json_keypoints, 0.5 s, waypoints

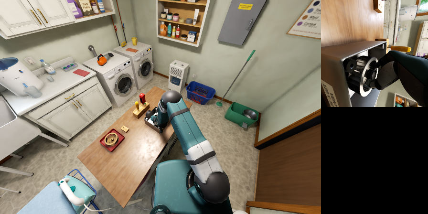R 587 242 76, 62 -28 -73, 32 94 -9, 20, tips 15 22 124, 15 72 126, 6 43 74. Base. Camera 16 178 955, 63 4 -78, 6 -100 0
{"arm": {"points": [512.3, 275.5, 163.6, 580.4, 223.3, 77.3, 593.2, 261.5, 73.8], "thumb": [14.9, 22.1, 124.1], "index": [15.0, 71.9, 125.5], "middle": [6.3, 43.0, 74.0]}, "base": [0.0, 0.0, 0.000]}

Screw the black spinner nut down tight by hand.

{"arm": {"points": [516.4, 276.1, 165.0, 582.3, 226.6, 76.2, 593.3, 257.9, 73.2], "thumb": [14.9, 26.1, 124.1], "index": [15.0, 65.9, 125.5], "middle": [6.2, 43.4, 73.8]}}
